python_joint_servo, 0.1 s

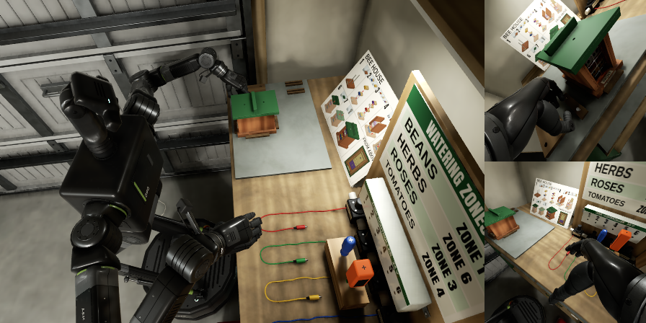R joints 92 71 -61 124 -73 67 -136, 366 -164 258, -19 46 -87, 92 39 0, 96, tips 15 -12 123, 21 106 124, 4 106 125, -13 107 122, -28 104 102. L joints 136 123 -120 113 90 -66 -24, 314 506 63, 11 -4 -99, -95 29 -12, 13, tips 17 -27 107, 17 -67 108, 6 -43 74, -10 -41 66, -22 -39 60. Torso joints 286. Base. Camera 486 -492 1015, -12 57 -81, 99 7 -9
right.servo_j([1.612, 1.243, -1.073, 2.170, -1.278, 1.164, -2.377])
right.gripper.move(0.096)
right.move_thumb(0.015, -0.012, 0.123)
right.move_index(0.021, 0.106, 0.124)
right.move_middle(0.004, 0.106, 0.125)
right.move_ring(-0.013, 0.107, 0.122)
right.move_little(-0.028, 0.104, 0.102)
left.servo_j([2.380, 2.154, -2.088, 1.980, 1.568, -1.154, -0.425])
left.gripper.move(0.013)
left.move_thumb(0.017, -0.027, 0.107)
left.move_index(0.017, -0.067, 0.108)
left.move_middle(0.006, -0.043, 0.074)
left.move_ring(-0.010, -0.041, 0.066)
left.move_little(-0.022, -0.039, 0.060)
torso.move(0.286)
base.move(0.000, 0.000, 0.000)

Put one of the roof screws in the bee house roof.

right.servo_j([1.614, 1.242, -1.072, 2.170, -1.277, 1.165, -2.376])
left.servo_j([2.375, 2.177, -2.167, 1.994, 1.527, -1.080, -0.432])
left.gripper.move(0.015)
left.move_thumb(0.017, -0.026, 0.107)
left.move_index(0.017, -0.065, 0.108)
left.move_middle(0.006, -0.044, 0.074)
left.move_ring(-0.010, -0.041, 0.067)
left.move_little(-0.021, -0.039, 0.060)
